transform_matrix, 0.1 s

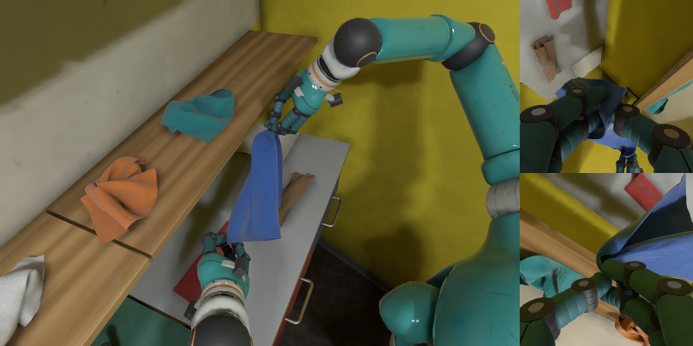R 508 -186 1259, 61 12 -78, -58 74 -35, 0, tips 0 -4 144, 12 5 146, -12 0 144. L 481 60 1165, 55 -71 -45, 70 9 71, 0, tips 0 5 147, 12 -6 147, -12 -5 147. Base. Camera 236 279 1659, 40 -58 -71, -86 -50 -7
right matrix: -0.536 -0.581 0.612 0.508 -0.666 0.737 0.116 -0.186 -0.519 -0.346 -0.782 1.259; gripper: 0.000; thumb: 0.000 -0.004 0.144; index: 0.012 0.005 0.146; middle: -0.012 0.000 0.144
left matrix: 0.466 0.696 0.545 0.481 0.700 0.086 -0.709 0.060 -0.541 0.712 -0.447 1.165; gripper: 0.000; thumb: 0.000 0.005 0.147; index: 0.012 -0.006 0.147; middle: -0.012 -0.005 0.147
base: 0.000 0.000 0.000

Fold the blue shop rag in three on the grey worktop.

right matrix: -0.504 -0.591 0.629 0.505 -0.675 0.725 0.140 -0.198 -0.539 -0.354 -0.765 1.242; thumb: 0.000 0.008 0.138; index: 0.012 -0.006 0.141; middle: -0.012 -0.007 0.141
left matrix: 0.507 0.685 0.524 0.479 0.736 -0.028 -0.676 0.063 -0.448 0.728 -0.518 1.174; thumb: 0.000 -0.012 0.138; index: 0.012 0.007 0.141; middle: -0.012 0.007 0.141
